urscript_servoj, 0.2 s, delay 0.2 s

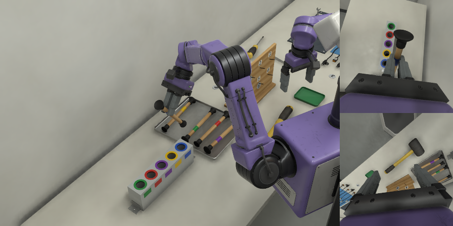R joints 146 38 67 120 103 101 -140, 347 -93 285, 0 0 -100, 0 100 0, 94. L joints 156 3 5 97 -7 -97 -19, 465 342 250, -24 54 -80, 91 41 1, 14. Torso joints 718. Base. Camera -570 746 1235, 69 -27 -67, -42 -91 -6
servoj([2.5486, 0.6586, 1.1738, 2.0993, 1.8021, 1.7547, -2.4463]) # right
rq_move(0) # right
servoj([2.7221, 0.0513, 0.0869, 1.6992, -0.1278, -1.6944, -0.3237]) # left
rq_move(216) # left
set_torso([0.718])
set_base([0.000, 0.000, 0.0000])

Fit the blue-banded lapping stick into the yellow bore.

servoj([2.7378, -0.0954, 0.0180, 1.8510, -0.2027, -1.7614, -0.2478]) # left
rq_move(255) # left
set_base([0.000, 0.000, -0.0001])
